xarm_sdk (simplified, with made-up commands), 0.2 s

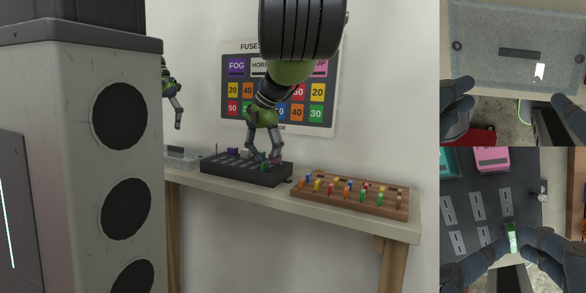R 407 -43 919, 0 -12 -99, -4 -99 12, 8, tips 0 -11 144, 12 13 146, -12 14 146. L 405 312 986, 4 1 -100, -1 -100 -1, 80, tips 0 49 145, 12 -48 147, -12 -48 147. Base. Camera -296 -344 1118, 83 52 -22, 54 -84 1
right.set_servo_cartesian([406.7, -43.3, 918.5, 173.1, -0.2, -2.5])
right.set_gripper_position(54)
right.move_thumb(0.0, -11.4, 143.8)
right.move_index(11.5, 13.1, 145.9)
right.move_middle(-11.5, 14.3, 146.1)
left.set_servo_cartesian([405.3, 312.1, 985.9, -179.3, -2.3, -0.8])
left.set_gripper_position(541)
left.move_thumb(0.0, 49.5, 145.5)
left.move_index(11.5, -47.9, 146.9)
left.move_middle(-11.5, -47.9, 146.9)
base.move(0.0, 0.0, 0.0)

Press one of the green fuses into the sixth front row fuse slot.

right.set_servo_cartesian([403.2, -65.5, 940.9, 174.5, -0.2, -2.5])
right.set_gripper_position(47)
right.move_thumb(0.0, -10.4, 143.3)
right.move_index(11.5, 13.2, 145.8)
right.move_middle(-11.5, 13.8, 145.7)
left.set_servo_cartesian([405.1, 312.3, 985.9, -179.3, -2.3, -0.8])
left.set_gripper_position(543)
left.move_thumb(0.0, 49.2, 146.1)
left.move_index(11.5, -48.3, 147.0)
left.move_middle(-11.5, -48.3, 147.0)
base.move(-0.1, 0.0, 0.0)
